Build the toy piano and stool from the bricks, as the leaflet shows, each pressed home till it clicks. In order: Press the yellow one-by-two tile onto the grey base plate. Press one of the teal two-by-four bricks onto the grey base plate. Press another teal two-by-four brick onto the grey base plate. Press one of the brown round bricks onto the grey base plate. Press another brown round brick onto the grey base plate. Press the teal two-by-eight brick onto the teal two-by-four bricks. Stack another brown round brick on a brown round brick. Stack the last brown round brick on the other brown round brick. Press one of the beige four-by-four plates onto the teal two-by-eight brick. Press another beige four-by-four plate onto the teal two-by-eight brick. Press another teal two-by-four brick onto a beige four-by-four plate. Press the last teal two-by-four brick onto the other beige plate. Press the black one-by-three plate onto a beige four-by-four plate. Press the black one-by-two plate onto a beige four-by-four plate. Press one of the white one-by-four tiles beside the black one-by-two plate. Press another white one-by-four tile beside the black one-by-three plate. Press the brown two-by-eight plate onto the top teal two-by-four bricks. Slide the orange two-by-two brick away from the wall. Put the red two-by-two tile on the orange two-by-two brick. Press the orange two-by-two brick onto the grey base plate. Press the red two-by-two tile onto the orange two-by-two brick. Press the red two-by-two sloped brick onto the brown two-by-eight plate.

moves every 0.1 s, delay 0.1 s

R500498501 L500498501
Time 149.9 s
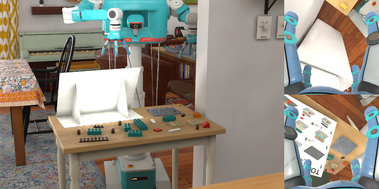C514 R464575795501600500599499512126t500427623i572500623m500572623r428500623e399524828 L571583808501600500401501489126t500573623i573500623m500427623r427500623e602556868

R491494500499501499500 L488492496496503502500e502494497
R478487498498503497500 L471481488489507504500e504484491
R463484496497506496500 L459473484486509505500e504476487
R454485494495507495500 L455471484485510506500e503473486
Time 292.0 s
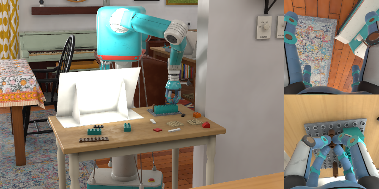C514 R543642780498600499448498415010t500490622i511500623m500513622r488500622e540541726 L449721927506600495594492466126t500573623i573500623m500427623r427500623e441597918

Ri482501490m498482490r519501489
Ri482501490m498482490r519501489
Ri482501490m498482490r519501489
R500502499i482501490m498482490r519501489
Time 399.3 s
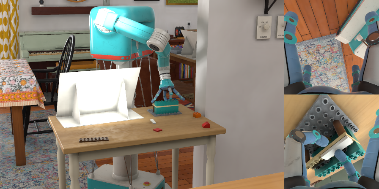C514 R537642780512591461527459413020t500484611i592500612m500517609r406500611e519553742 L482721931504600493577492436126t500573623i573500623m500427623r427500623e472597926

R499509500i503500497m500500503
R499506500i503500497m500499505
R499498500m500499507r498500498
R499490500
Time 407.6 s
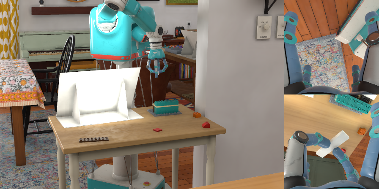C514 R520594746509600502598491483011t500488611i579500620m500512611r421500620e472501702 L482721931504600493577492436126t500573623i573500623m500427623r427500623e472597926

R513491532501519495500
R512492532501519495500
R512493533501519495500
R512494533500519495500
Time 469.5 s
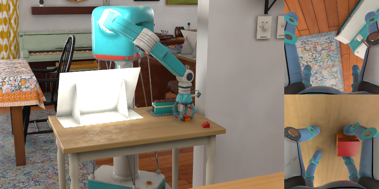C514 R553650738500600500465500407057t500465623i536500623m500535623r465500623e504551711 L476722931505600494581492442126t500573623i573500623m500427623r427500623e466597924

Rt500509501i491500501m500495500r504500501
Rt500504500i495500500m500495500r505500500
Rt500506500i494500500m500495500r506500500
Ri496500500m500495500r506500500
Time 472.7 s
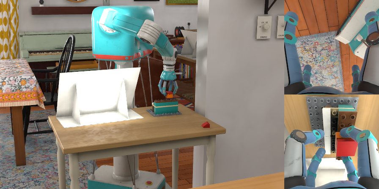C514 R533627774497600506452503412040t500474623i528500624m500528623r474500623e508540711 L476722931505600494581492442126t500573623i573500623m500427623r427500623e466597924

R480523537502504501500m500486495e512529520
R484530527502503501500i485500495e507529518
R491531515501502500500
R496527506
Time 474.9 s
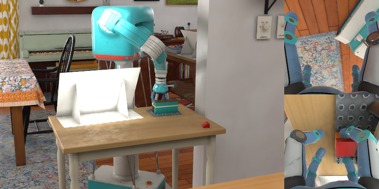C514 R525647789498600507450505413040t500474623i527500623m500528623r474500623e512560723 L476722931505600494581492442126t500573623i573500623m500427623r427500623e466597924

Ri481500493
R500500500
Rm500479492
hold
R500504500
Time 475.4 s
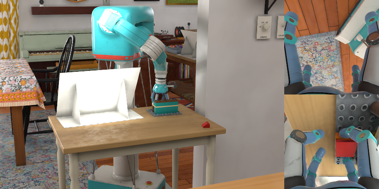C514 R525648789498600507450505413040t500474623i527500623m500528623r474500623e512560723 L476722931505600494581492442126t500573623i573500623m500427623r427500623e466597924

R500508500m500478492
R500509500
R500507500i481500493m500478492
R500504500
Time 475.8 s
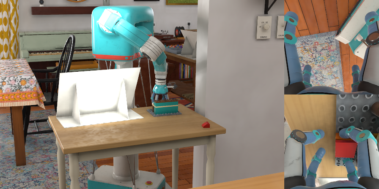C514 R525649789498600506450505413040t500474623i527500623m500528623r474500623e512561723 L475722931505600494581492442126t500573623i573500623m500427623r427500623e466597924

R500502500m500477492
hold
R500502500m500477491
Rm500476491
Ri480500493
Rt500495500i484500494m500480492r496500500
Rt500491500i490500496m500486494r491500500
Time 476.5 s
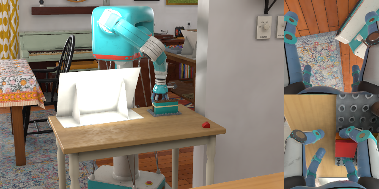C514 R525649789498600507450504413040t500474623i527500623m500528623r474500623e512561723 L476722931505600494581492442126t500573623i573500623m500427623r427500623e466597924

Ri492500496m500487494
Ri493500496m500488494
Rt500498500i495500497m500489495
Ri496500498m500491496
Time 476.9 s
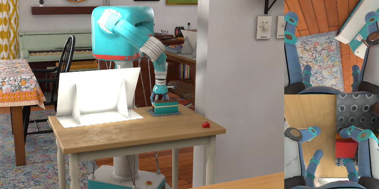C514 R525649789498600507450505413049t500466623i528500622m500528622r466500623e511561723 L476722931505600494581492442126t500573623i573500623m500427623r427500623e466597924

Ri497500499m500492497
R500500499i498500499m500493498
Ri499500500m500494499
R500496499i500500501m500496500
R500492500i501500501m500497500
R500486500i502500501m500498500
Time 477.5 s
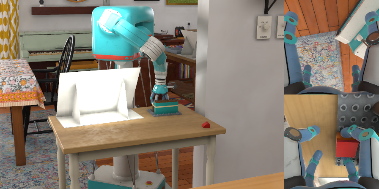C514 R525649789497600507450505413051t500465623i530500622m500529622r465500623e511561723 L476722931505600494581492442126t500573623i573500623m500427623r427500623e466597924

R500483500t500505500i500500501r505500500
R501487498t500512500i501500501m500502501r512500500
R501493497499499500500t500512500r512500500
R501496496498499499500t500513500m500503501r513500500
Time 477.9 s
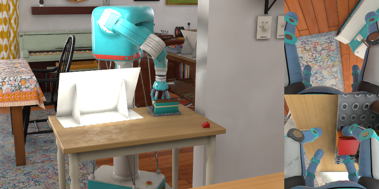C514 R525643788498600507450505413044t500472623i532500623m500530622r471500623e512558722 L476722931505600494581492442126t500573623i573500623m500427623r427500623e466597924

R501497496498500499500t500502499i495500499m500497500r503500499
R501497496498500499500t500506497i486500496m500487497r509500496
R501497495498500500500t500504500i497500500m500497500r504500500
R501497495498500500500t500503501i492500501m500492501
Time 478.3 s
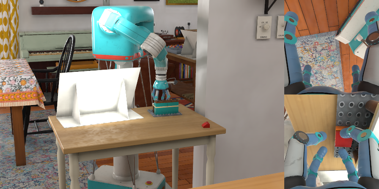C514 R526642787499600504451503413031t500481622i525500622m500525622r481500622e512557721 L476722931505600494581492442126t500573623i573500623m500427623r427500623e466597924

R502496495497499499500t500501502i493500502m500493502r501500502e504494501
R502496495t500504498i492500498m500492498r507500497
R501497496498500499500t500501500i497500500m500497500r501500500
R500498498i497500500m500498500
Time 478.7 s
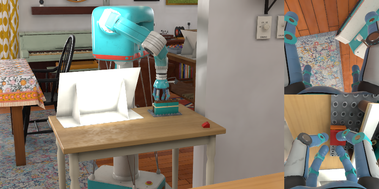C514 R527641784499600501452501412020t500484622i519500622m500518622r485500622e513555721 L476722931505600494581492442126t500573623i573500623m500427623r427500623e466597924

hold
hold
R500499500m500499500
R500499499
R502499496500501500500
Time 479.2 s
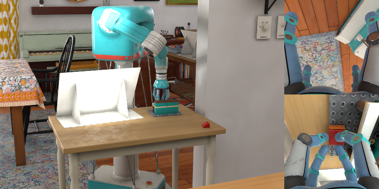C514 R527641784500600500451500413020t500483623i517500623m500517623r484500623e513554721 L476722931505600494581492442126t500573623i573500623m500427623r427500623e466597924

R503500493500503500500
R502505495
R501511498
R500511500
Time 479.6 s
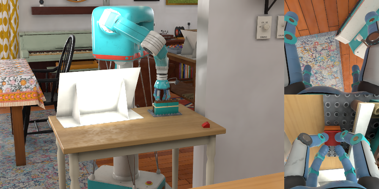C514 R527642782500600500449500414020t500483623i517500623m500517623r483500623e512554720 L476722931505600494581492442126t500573623i573500623m500427623r427500623e466597924

R499509500
Rt500499500
hold
R499502499t500498501
R499495499i501500501
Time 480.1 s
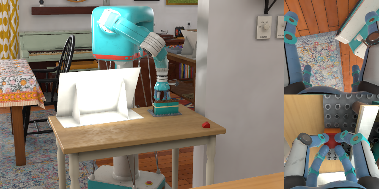C514 R528644782500600500449500414019t500484622i516500623m500517623r484500622e512556720 L476722931505600494581492442126t500573623i573500623m500427623r427500623e466597924

R499483500t500498501r498500501
R500473500r499500500
R500479500t500501500
Rt500501500
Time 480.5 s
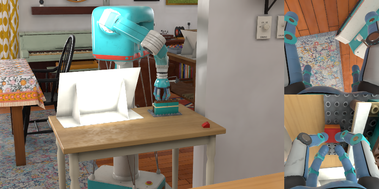C514 R527638782500600500449500414021t500483623i517500623m500517623r483500623e512552719 L476722931505600494581492442126t500573623i573500623m500427623r427500623e466597924

hold
R500499501
hold
hold
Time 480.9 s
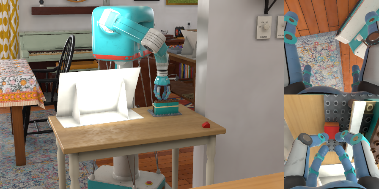C514 R528636782500600500449500414020t500483623i517500624m500517623r483500623e512551718 L476722931505600494581492442126t500573623i573500623m500427623r427500623e466597924

B500500505
B500500518
B500500538
B500501553
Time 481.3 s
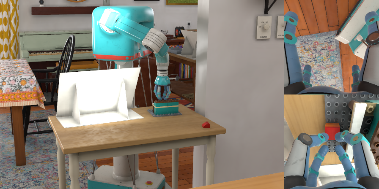C514 R528636783500600500451500413020t500483623i517500624m500517623r483500623e514551719 L474721931505600494582492444126t500573623i573500623m500427623r427500623e465597924

L499499500 B500501559
B500502556
B500502543
R500499500 B500503525
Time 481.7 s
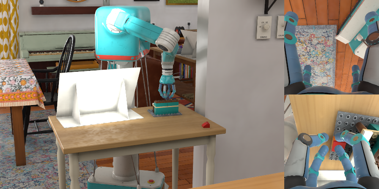C514 R536636791500600500464500407020t500483623i517500624m500517623r483500623e531551726 L460722929506600495590492457126t500573623i573500623m500427623r427500623e452597921

hold
L501499500
hold
hold
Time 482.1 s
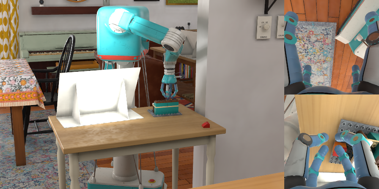C514 R538636793500600500468500405020t500483623i517500624m500517623r483500623e536551728 L456722928506600495592492461126t500573623i573500623m500427623r427500623e448597920

hold
R502490488500501500500t500498500i501500500m500501500r499500500 B500500500
R503482474500503500500t500490500i509500500m500510500r491500500
R506483461500504500500t500482500i518500500m500518500r482500500
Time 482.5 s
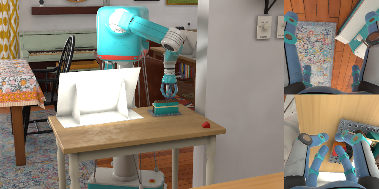C514 R539635791500600500468500405020t500483623i517500624m500517623r483500623e536550726 L457722928506600495592492461126t500573623i573500623m500427623r427500623e448597920

R508489453500505500500t500483500m500517500
R510493449500506500500r488500500
R512496449500506500500
R516499450500506500500e477481477
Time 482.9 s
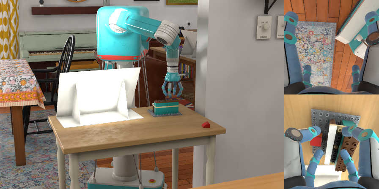C514 R542630772500600500461500408055t500465624i533500624m500533623r467500623e526540711 L456722928506600495592492461126t500573623i573500623m500427623r427500623e448597920

R518500451500506501500
R521501451500506500500
R522502452499506500500
R524503454499506500500
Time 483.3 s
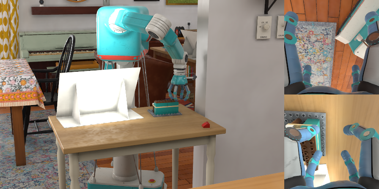C514 R549630751500600501453500412058t500464623i535500624m500535623r464500623e516533703 L456722928506600495592492461126t500573623i573500623m500427623r427500623e448597920

R527504456500506500500
R529505457500505500500
R531505458500505500500
R533506461500506500500
